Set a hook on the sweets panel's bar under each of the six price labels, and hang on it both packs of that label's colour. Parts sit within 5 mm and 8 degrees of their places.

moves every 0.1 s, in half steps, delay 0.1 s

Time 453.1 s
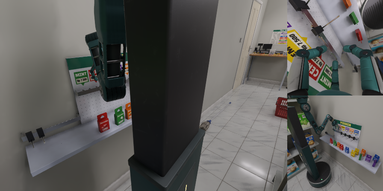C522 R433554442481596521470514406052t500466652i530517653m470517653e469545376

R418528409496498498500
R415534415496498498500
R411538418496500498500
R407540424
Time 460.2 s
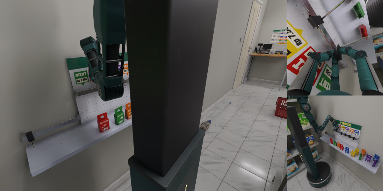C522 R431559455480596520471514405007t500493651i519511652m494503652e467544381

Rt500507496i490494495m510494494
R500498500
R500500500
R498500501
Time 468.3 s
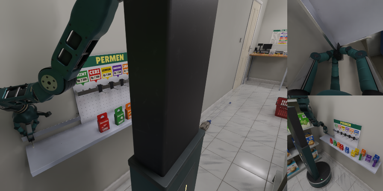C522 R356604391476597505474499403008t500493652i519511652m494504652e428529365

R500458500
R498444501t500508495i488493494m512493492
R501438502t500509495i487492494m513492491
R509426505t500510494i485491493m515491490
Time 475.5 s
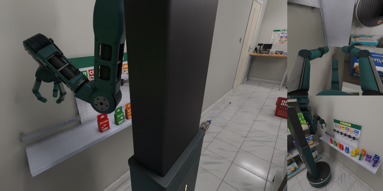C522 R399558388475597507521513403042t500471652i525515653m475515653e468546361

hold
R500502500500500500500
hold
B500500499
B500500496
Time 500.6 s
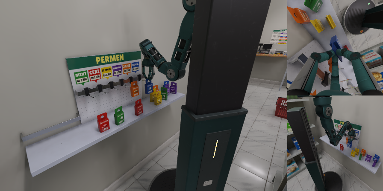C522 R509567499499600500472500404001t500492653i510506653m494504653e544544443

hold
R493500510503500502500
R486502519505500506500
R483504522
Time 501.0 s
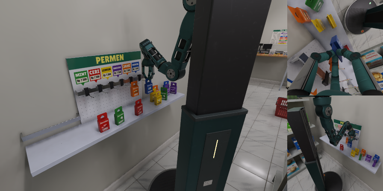C522 R507568501497600502472501404001t500492653i510506653m494504653e544544443

R482506521502502504500
R479506522502502504500
R479504522505500504500
R476502525506500505500
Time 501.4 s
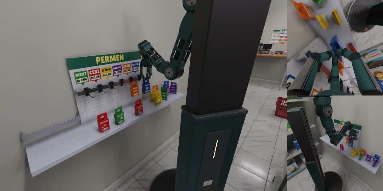C522 R503569505495600504471502404001t500492653i510506653m494504653e542543446

R475504526506500505500
R476506525505500506500
R480506523504500505500
R488506513503500502500
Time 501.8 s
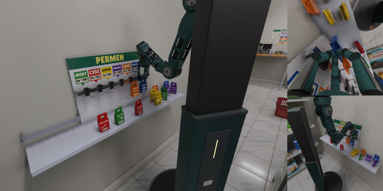C522 R498570511491599507471504404001t500492653i510506653m494504653e540542448

hold
hold
R501502498
hold
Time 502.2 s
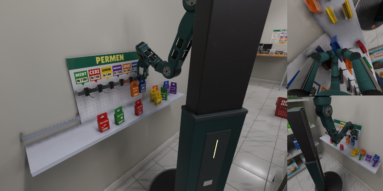C522 R497570511491599508471505404001t500492653i510506653m494503653e540542448

hold
Rt500503498i494497497m505497497
Rt500497499i500500498m498501498
Rt500489500i506504499m490506499
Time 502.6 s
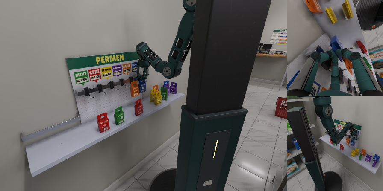C522 R497570511491599508471505404003t500491652i511506652m493504652e540542448

R500502500t500487500i508505500m488507500
Ri508505501m488507501
Ri505503501m494504501
Ri502501500
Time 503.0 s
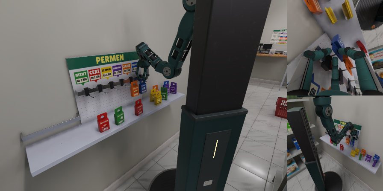C522 R497571511491599508471505404026t500479652i518511653m482511653e540542448

hold
R501492498
R502476497
R509466494
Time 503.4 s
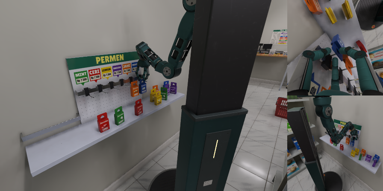C522 R498568511491599508471505404027t500478652i519511653m481511653e540542448

R518468489
R539476492497502500500
R564484501494504501500
R579500525493504500500
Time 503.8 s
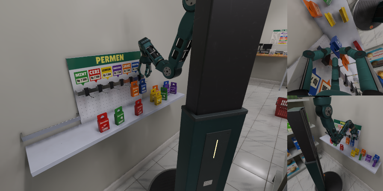C522 R506563510491599507470503405027t500478652i519511653m481511653e542543448

R583518553490506500500
R572538577490508500500
R556552595490508500500
R537562600490508500500
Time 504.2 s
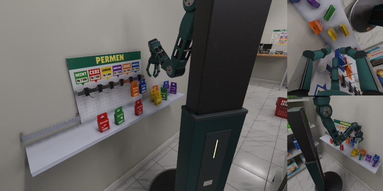C522 R521570524490600499465496406027t500478652i519511653m481511653e547541456

R525568604492510501500
R515570594494508501500
R509568577496506502500
R507558558497504500500
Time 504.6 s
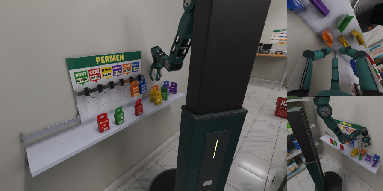C522 R525586545489599492460488409027t500478652i519511653m481511653e546534470

R504544535500504500500
R500528520
hold
hold
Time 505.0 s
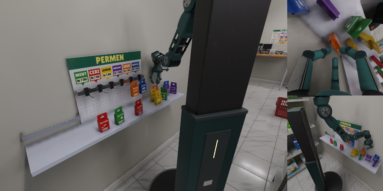C522 R526591549489599492458488410027t500478652i519511653m481511653e545531475

R498500499500500500500
hold
hold
R500516500t500505500i495497500m505497500
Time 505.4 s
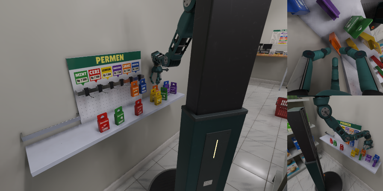C522 R526592549489599492458488410027t500479652i519511653m481511653e545531475

R500532500
R500532500t500505500
R500520500t500505500i495497500m505497500
Rt500505500i495497500m505497500
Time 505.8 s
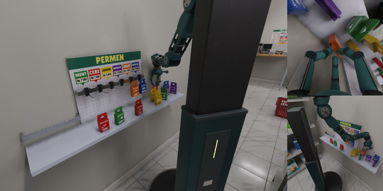C522 R526597549489599492458488410015t500484652i514508653m486508653e545531475

Rt500505500i495497500m505497500
R500500500t500505500i495497499m505497499
Rt500505500i495497499m505497499
Rt500501500i499499499m505497499
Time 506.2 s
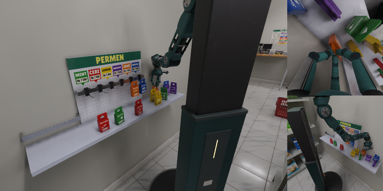C522 R526597549489599492458488410004t500490653i510506653m492505653e545531475

Rt500501499i498499499m503498499
Rt500504498i493496496m505497497
Rt500505497m505497496
Rt500505498
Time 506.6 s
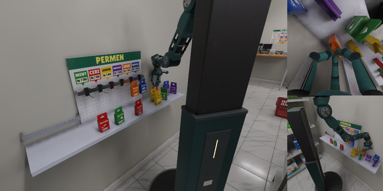C522 R526597549489599492458488410002t500491652i510506653m493504652e545531475

hold
hold
R500478500
R500456500
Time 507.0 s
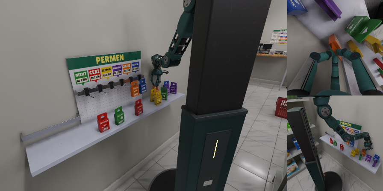C522 R526594549489599492459488410002t500492652i510506653m493504652e545531475

R500432500
R500418497
R501408486
R501406468500496500500
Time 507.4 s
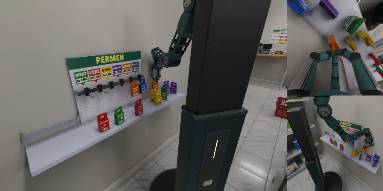C522 R526579548489599493458489410002t500492652i510506653m493504652e545532474

R499408442502494501500
R495414416502494501500
R491430396500492500500
R484448385500492500500
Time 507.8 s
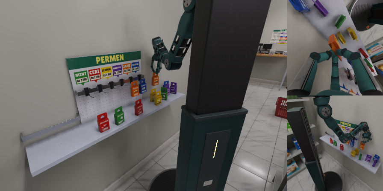C522 R525561532488599495463491408002t500492652i510506653m493504652e546537466

R479468379502492501500
R471486376502492501500
R462504378502492501500
R452518384500492503500
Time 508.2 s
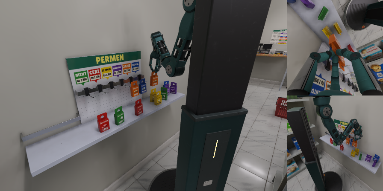C522 R519557506488599497468494406002t500492652i510506653m493504652e546543450

R439532391499494502500
R428540406497494500500
R421540433494496501500
R420536460494496501500
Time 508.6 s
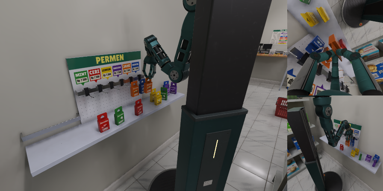C522 R505564486487599496472493404002t500492652i510506653m493504652e547546438

R434526485496498502500
R453514499
R476506505
hold
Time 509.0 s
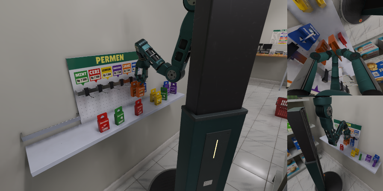C522 R494568485487599494473491404002t500492652i510506653m493504652e543545439

hold
R501498498
R498500499
R491500506
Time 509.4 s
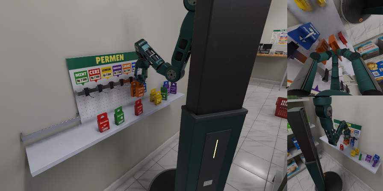C522 R494568485487599494473491404002t500492652i510506653m493504652e543545439

R485498514500498497500
R481500518498498496500
R483502520496500495500
R484504518
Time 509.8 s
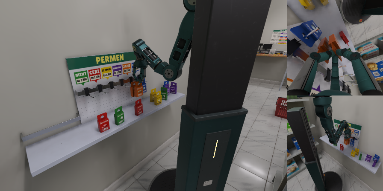C522 R490568488490599492473490404002t500492652i510506653m493504652e539543443

R482506517497500498500
R484508515
R488510513
R494506508
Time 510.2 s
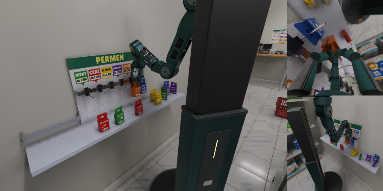C522 R487570491491599491473489404002t500492652i510506653m493504652e535541445

hold
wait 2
Rt500502499i494497497m503498498
Rt500496499i500500498m497501499
Rt500489500i507504499m491505500
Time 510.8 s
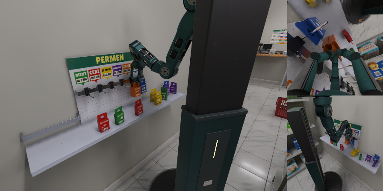C522 R487570491490599491473489404003t500491652i510506653m493504652e535541445

Rt500488501i509505500m489506501
Rt500490501i509505500m490506501
Ri505503501
Rt500499500m498501500
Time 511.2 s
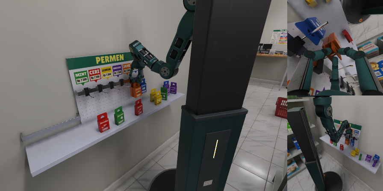C522 R487570491490599491473489404025t500479652i517510651m482510652e535541445

hold
R501492498i503502501
R502478497
R510468497500502500500i502501501
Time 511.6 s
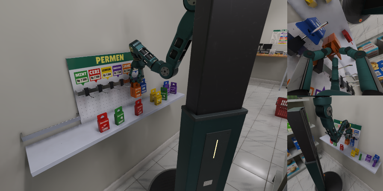C522 R487568491490599491473489404027t500479652i519511652m482511652e535541446

R520470500500506500500i499500500
R539478512502510501500
R562486531503516502500
R581494551503524502500
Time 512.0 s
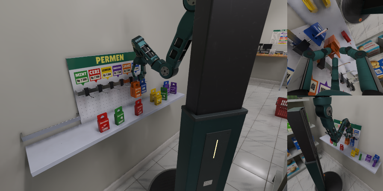C522 R497563495488599494464490407026t500479653i519511653m482511652e537542447

R592502567502532504500
R596506575500540503500
R595508579500544503500
R594510581499546502500
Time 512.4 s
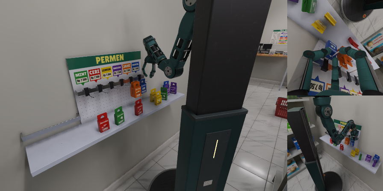C522 R515564510484599498442489419026t500479653i519511653m482511652e544542452

R594514581499548502500
R594518581500550503500
R593520583502550504500
R590524583504548505500
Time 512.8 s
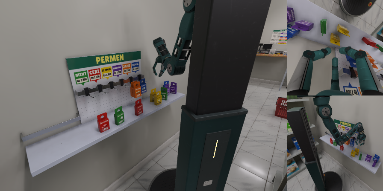C522 R537568529481598504415485449026t500479653i519511653m482511652e550540461

R589528585504548505500
R587532583504548505500
R585534584505546504500
R583540583506542502500
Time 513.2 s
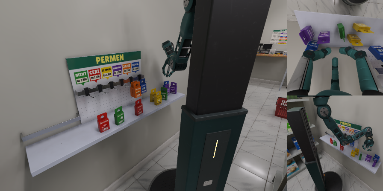C522 R554574545479597511405482476026t500479653i519511653m482511652e556535472

R579548582508540503500
R568552576508534503500
R555554567506528502500
R539548552504522501500
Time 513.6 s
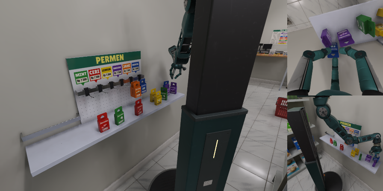C522 R569585561481596520402480500026t500479653i519511652m482511652e562526484

R521538536503514500500
R507524520503508500500
hold
hold
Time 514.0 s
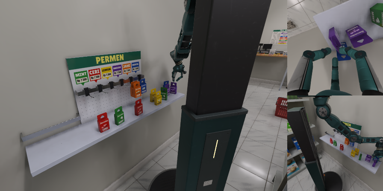C522 R572591566482596522402480507026t500479653i519511653m482511652e563521489

R498500499
hold
R500512500501500498500t500505500i496497500m504498500
R500530500501502498500
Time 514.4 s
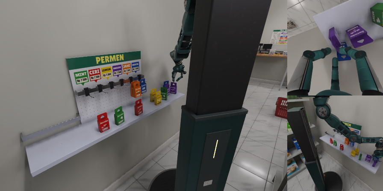C522 R572592566482596523402480507025t500480653i518510653m482510652e563521489

R501538498501504498500t500505500i496497500
R500528500t500505500i495497500m504498500
R500516500t500505500i495497500m504498500
Rt500505500i495497500m504498500
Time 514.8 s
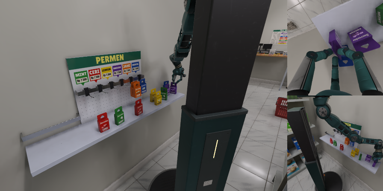C522 R572598566483596524402481508012t500487653i513507653m487508652e563519491

Rt500505500i495497500m504498500
Rt500505500i495497500m504498500
Rt500501499i499499499m504498500
Rt500500499m505497500
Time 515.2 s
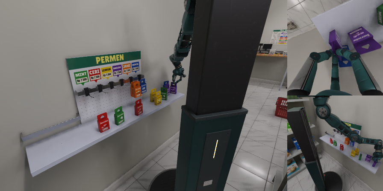C522 R572598566483596524402481508005t500490653i510506654m490506653e563519491

Rm505497500
Rm505497499
Rt500503499i494496497m504498497
Rt500505498i492495496m505497496
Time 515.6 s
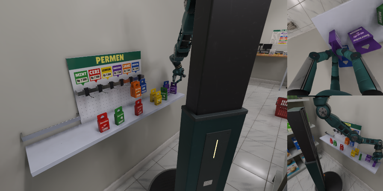C522 R572598566483596524402481509003t500490652i511506653m493504653e563519491

hold
R500500500
hold
R500490500
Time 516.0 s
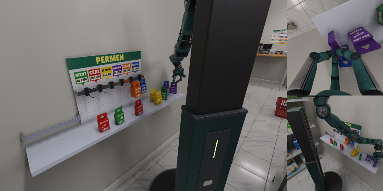C522 R572598566483596524402481509002t500491652i510506653m493504652e563519491

R500470500500498500500
R499446494501492498500
R499426482501486498500
R496416462500482500500
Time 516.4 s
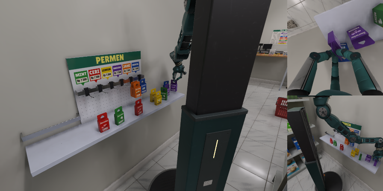C522 R572588565483596524402482503002t500491652i510506653m493504652e563524486

R491416438502478501500
R486422419502474501500
R478434403502470501500
R469446394502468501500
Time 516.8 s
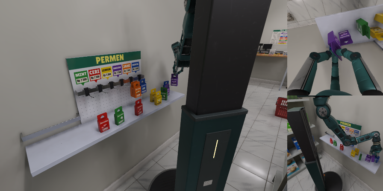C522 R570571549479595522403482485002t500491652i510506653m493504652e562535471

R459458389502466501500
R451466388500464500500
R446476389500460500500
R439484391502460501500
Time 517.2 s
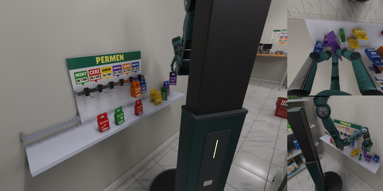C522 R560563525474595518410483461002t500491652i510506653m493504652e560543454

R432492394502460504500
R426496399500458503500
R419500401500458503500
R413504409500460503500
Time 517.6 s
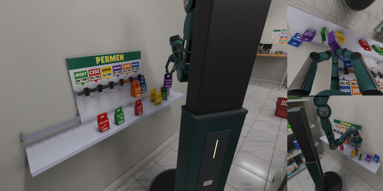C522 R544562503469594511425483436002t500491652i510506653m493504652e559547436

R407508415499460502500
R402510421496462502500
R398512426498464503500
R395512433499466502500
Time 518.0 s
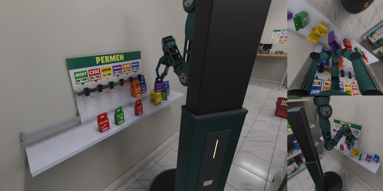C522 R524564486467594502446483418002t500491652i510506653m493504652e561547427

R390512437497466500500
R385512443497468500500
R381514453498472499500
R380514463497476498500
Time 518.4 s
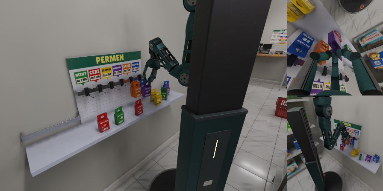C522 R501566474469595494465483408002t500491652i510506653m493504652e556547431

R391512475498482496500
R407512487498486496500
R432508497497490498500
R457506500498494499500
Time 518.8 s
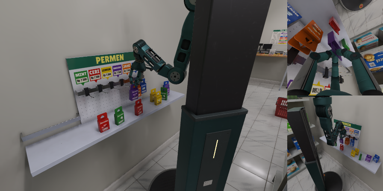C522 R481569470474596489475482405002t500491652i510506653m493504652e543545436

R480502500
R494500501
hold
hold
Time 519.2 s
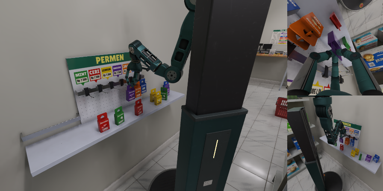C522 R479569470474596489476482405002t500491652i510506653m493504652e541545436

hold
R491496508498502499500
R484494518497504498500
R482496521497504498500
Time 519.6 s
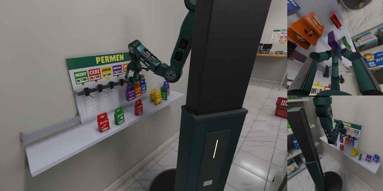C522 R477568472475596488474481405002t500491652i510506653m493504652e538544438

R482500521497502498500
R479502522
R478504523
R476504525505500504500
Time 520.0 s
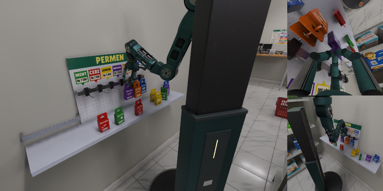C522 R473569476476596487473480406002t500491652i510506653m493504652e534542441

R475504526510500507500
R476504525510500507500
R482506521508500506500
R489506512506500505500
